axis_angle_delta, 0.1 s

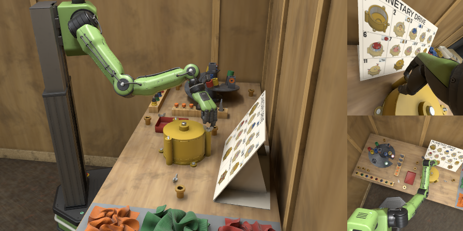R 554 -519 139, 0 0 -100, 34 -94 0, 20, tips 15 20 124, 15 68 125, 6 43 74, -10 40 66. Base. Camera 205 -1721 782, 15 89 -44, 98 -18 -2

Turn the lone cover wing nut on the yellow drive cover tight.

position: 0.0 -0.5 -0.1; rotation: 0.00 0.17 -0.99 0.1; gripper: 2.2; thumb: 0.0 -0.1 0.0; index: 0.0 0.5 0.1; middle: -0.1 0.0 0.0; ring: 0.0 0.0 0.0
